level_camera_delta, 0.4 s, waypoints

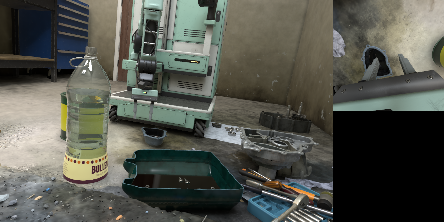R -77 261 1005, 2 98 -19, -99 -1 -12, 56. Camera 390, 2 22 98, 99 -11 0

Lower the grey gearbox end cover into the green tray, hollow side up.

R515550513503497500500
